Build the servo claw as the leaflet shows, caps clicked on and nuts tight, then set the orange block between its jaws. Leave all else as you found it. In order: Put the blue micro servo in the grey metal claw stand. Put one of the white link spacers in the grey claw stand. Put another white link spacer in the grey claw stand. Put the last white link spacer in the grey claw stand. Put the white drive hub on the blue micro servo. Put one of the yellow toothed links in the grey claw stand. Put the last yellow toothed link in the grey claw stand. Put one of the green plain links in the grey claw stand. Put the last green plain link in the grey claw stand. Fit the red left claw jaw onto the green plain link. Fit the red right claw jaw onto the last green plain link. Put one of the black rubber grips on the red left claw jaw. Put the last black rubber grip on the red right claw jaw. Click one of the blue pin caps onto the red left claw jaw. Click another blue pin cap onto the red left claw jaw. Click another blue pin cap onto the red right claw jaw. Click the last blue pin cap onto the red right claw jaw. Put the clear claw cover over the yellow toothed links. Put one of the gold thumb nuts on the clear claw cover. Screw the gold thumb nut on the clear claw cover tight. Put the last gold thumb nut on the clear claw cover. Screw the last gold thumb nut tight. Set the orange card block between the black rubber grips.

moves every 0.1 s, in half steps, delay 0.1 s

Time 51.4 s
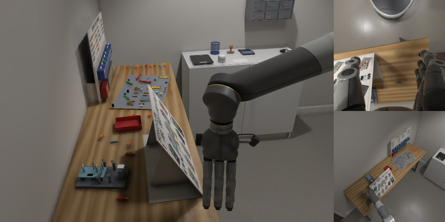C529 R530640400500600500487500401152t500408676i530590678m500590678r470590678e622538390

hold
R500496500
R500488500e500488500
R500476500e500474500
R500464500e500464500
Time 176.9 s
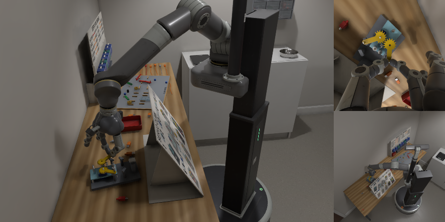C529 R438658462490599502421491560001t500486676i530602673m500510678r470602672e520541503

R501506504491502502500
R501508504
R501508501
R501512499
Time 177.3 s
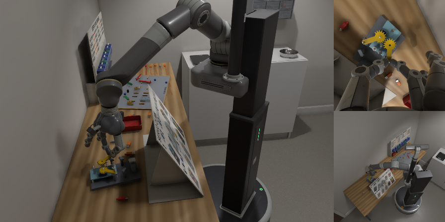C529 R438660463489599498421492561001t500486676i530602673m500510678r470602672e520540504

R500516500
R499512501
R500508500
Rt500505498
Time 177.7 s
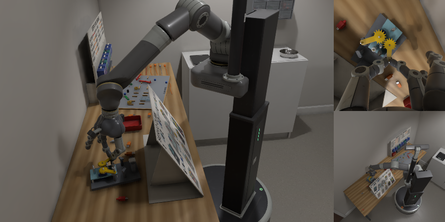C529 R438662463489599498421492561000t500486676i530602673m500510678r470602672e519541504

Rt500506497i500498501m500492497r500498501
Rt500507497i500496502m500490496r500496502
Rt500508497i500495503m500489496r500495503
Rt500506498i500497502m500491497r500497502
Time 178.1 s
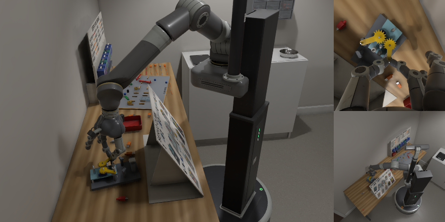C529 R438662463488599498422492561000t500487675i530600673m500510678r470601673e519541504

Rt500502499i500501499m500497499r500501499
Rt500499500i500503498m500501500r500503498
Rt500498500m500502500
Rt500497500m500504500
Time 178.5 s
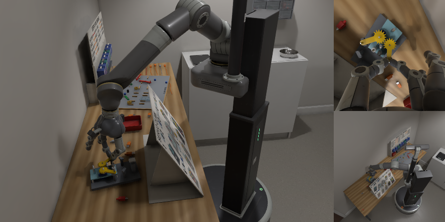C529 R438663463488599498422492561002t500485676i530600674m500510677r470600674e519541504

Rt500497500
Rm500504501
Rt500498500m500504501
R500498500m500505502
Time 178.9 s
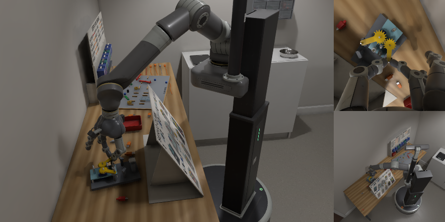C529 R438663462489599498421492561005t500483676i530600673m500511677r470601673e519541504

R500484500
R501466504t500498500i500505498m500504501r500505498e511484503
R500454524500508500500i500513492m500502500r500513493
R501456548500518500500i500518489r500515490
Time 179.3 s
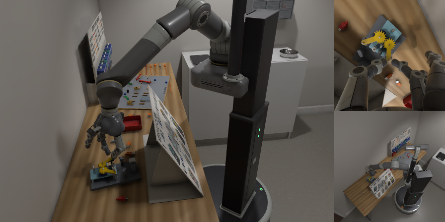C529 R438659463489599498421492561011t500481676i530602673m500516678r470602673e520539504

R498476578501528499500i500516489m500501500r500515489
R499500599501534499500i500511491r500512491
R498510608501538499500i500505495r500508494
R498510608501538499500i500505496r500504497
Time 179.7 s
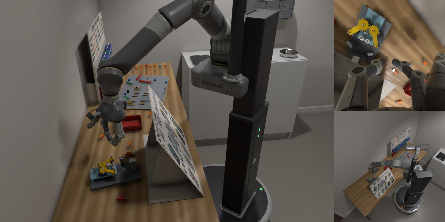C529 R438654481489599501438492578014t500480676i530620661m500518678r470622659e523530510

R497508609503538497500i500503497r500501499
R498508608503538497500
R498510608501538499500i500505496e489492515
R500510609501538499500i500503497r500502498e487496515
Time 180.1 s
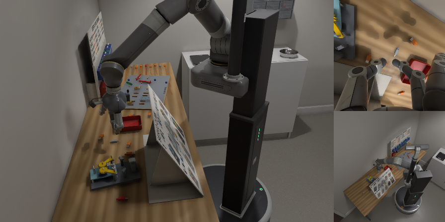C529 R437656506491599505464492593014t500480676i530618663m500518678r470623659e520527514

R500508609500538497500i500506495e481496518
R497508609500538497500e475498520
R497510609503538497500r500503497
R500510609503538497500
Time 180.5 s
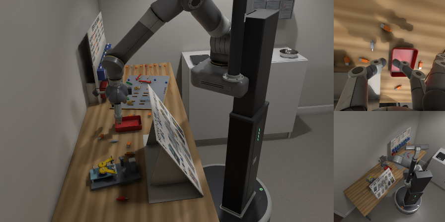C529 R437658530495600507492493599014t500480676i530623659m500518678r470623659e515527518

R500508609501538499500
R498508610501538499500
R497510609500538497500
R498510608500538497500
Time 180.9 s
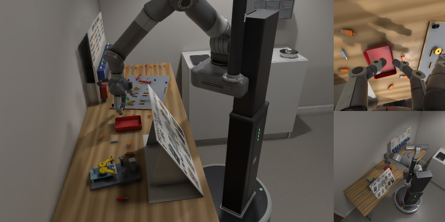C529 R436660551498600509518492598014t500480676i530624657m500518678r470622659e510527523

R500508609499538499500
R500508609500538500500
R498508610501538499500
R498510608500538497500
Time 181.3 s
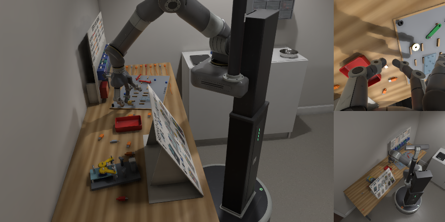C529 R436662575502600508546492588014t500480676i530624657m500518678r470622659e500530531

R497510606499536499500
R499508602500534500500
R499506585500530500500
R499504564500522500500
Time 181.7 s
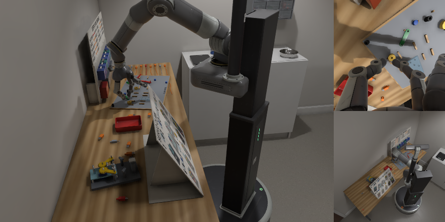C529 R436665601506600506571491570014t500480676i530624657m500518678r470622659e488537544

R501502543500514500500
R500502527500510500500
R501502516
R500500508500502500500
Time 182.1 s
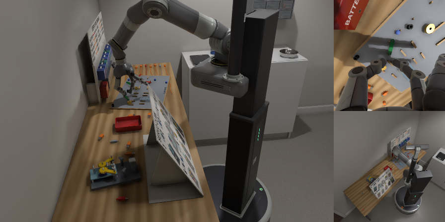C529 R435665609507600505578492562014t500480676i530624657m500518678r470622659e486538548

R500500506500502500500e497508494
Re499508493
hold
hold
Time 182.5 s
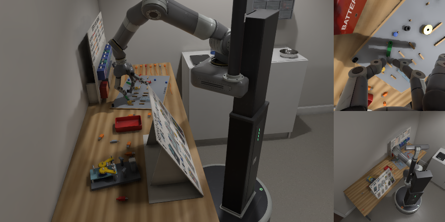C529 R435666611507600505579492561014t500480676i530624657m500518678r470622659e485540548

hold
R500512503
R500524503
R500532503503502500500
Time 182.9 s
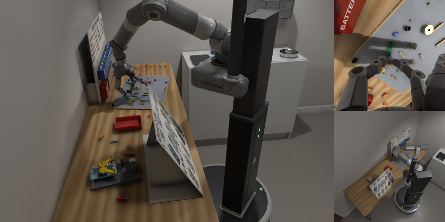C529 R435668611507600505579491561014t500480676i530624657m500518678r470622659e484541548

R500532503
R500526500500500500500
R500516500
R500508500
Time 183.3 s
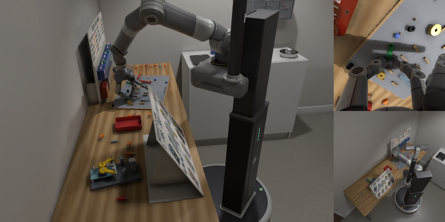C529 R435674611507600506579491561014t500481675i530624657m500518678r470622659e482545548

hold
hold
Rt500503501m500495500r500502498
hold
Rt500504501m500494500
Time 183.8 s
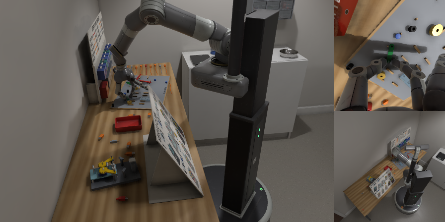C529 R435674611507600505579491561013t500481675i530624657m500517678r470622659e482545549

Rt500505500m500494500r500503497
Rt500506500m500494500
Rt500506500m500495500
Rt500502499m500496498
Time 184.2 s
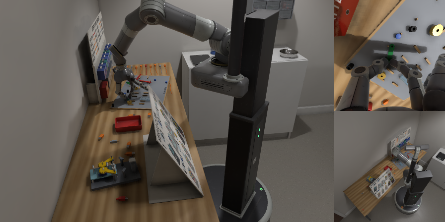C529 R435674611507600505579491561001t500486677i530624657m500511679r470621660e482545549

Rt500505497i500498502m500490495r500501499
Rt500508495i500493506m500485492r500497503
Rt500509496i500490508m500485493r500493505
R503502500t500509496i500491507r500492506
R503496500i500492506r500492506
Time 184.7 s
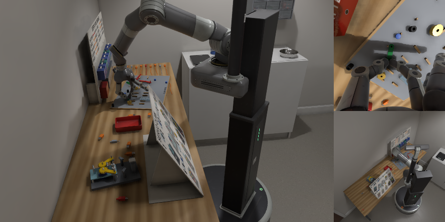C529 R435674611507600505579491561000t500486675i530617664m500509678r470615665e482545549

R503488500i500492505r500492505
R500478500t500506498i500492505m500490496r500493504
R500472500t500504499i500493504m500494498r500497502
R500472500i500494503r500497502
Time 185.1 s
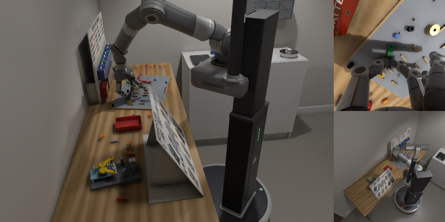C529 R435671611507600506579491561000t500486675i530608670m500509678r470606671e483543548

R500474500r500497501
R500484500m500493497r500500499
Rr500500499
Rr500499501
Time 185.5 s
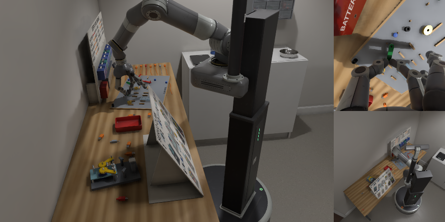C529 R435666611507600506579491561000t500486676i530602673m500510678r470603672e485540548

R501500501
hold
hold
R501498483500498500500i500501500r500500499
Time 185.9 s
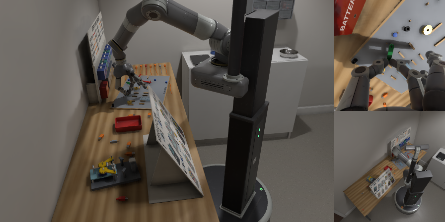C529 R436666611507600506579491561000t500486676i530602673m500510678r470603673e485540548

R503496462500496500500
R505494438501492501500
R508494420501490501500
R510494404500488500500
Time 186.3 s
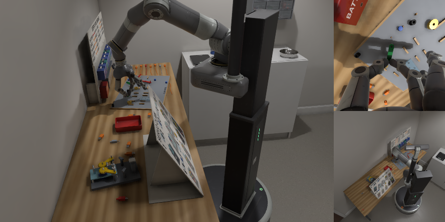C529 R436666604506600506577491563000t500486676i530603673m500510678r470602672e488538543

R510494396500486500500
R510494393501486501500
R512494391501486501500
R512492391500486500500
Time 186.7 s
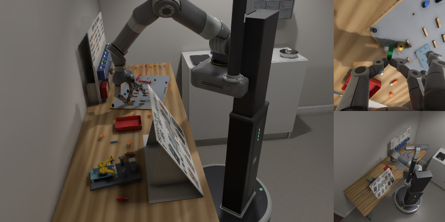C529 R439664578504600508569491571000t500486676i530603673m500510678r470603672e501533527

R510492393500486500500
R511494394500486500500
R511494394500486500500e546502450
R510494393500486500500e547506451
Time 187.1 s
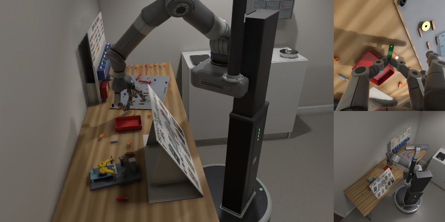C529 R441662554503600509561491579000t500486676i530603673m500510678r470603672e512532516

R512496391500486500500e546504458
R510494393500486500500e545504464
R510494393500488500500e542506466
R512494391501486501500e538506470
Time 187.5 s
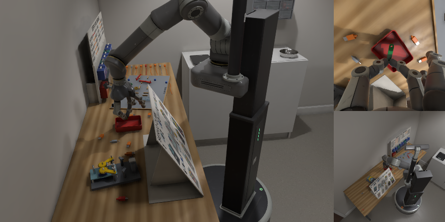C529 R443661533502600510554491584000t500486676i530603673m500510678r470603672e519533509

R512494391501486501500e527494488
R511494394499486501500e513484505
R510492396499486501500e502484511
R510492396499486501500e498490510
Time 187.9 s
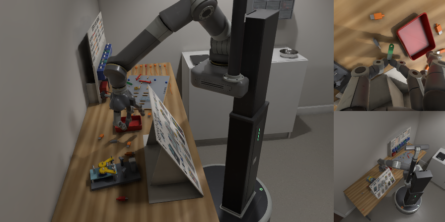C529 R446660509500599510545491589000t500486676i530603673m500510678r470603672e525533506

R510492393499486501500e499500501
R512494391499486501500e500510492
R512494391499486501500e498516489
R511494394500486500500e495522486
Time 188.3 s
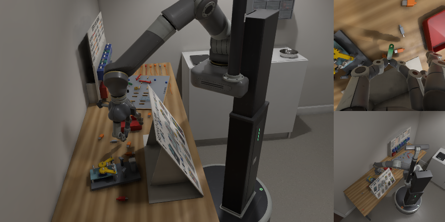C529 R449658482498599510534491594000t500486676i530603673m500510678r470603672e525534505

R511492394500486503500e500530476
R510494396500488503500r500499501
R510494401499488501500i500499500r500498501
R508496420499490501500t500505498m500491496r500498502
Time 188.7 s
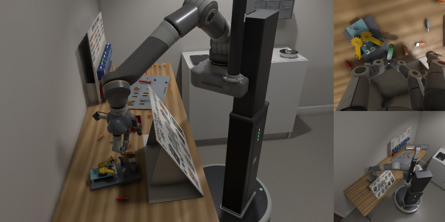C529 R451657462496599511525490596000t500486676i530603673m500510678r470603672e526540501

R507498439499492501500t500506498i500497501m500490496r500496502
R504504461497494500500t500507497i500495502m500489495r500495502
R502510479t500504498m500493497r500496502
R499508493i500499501r500501500
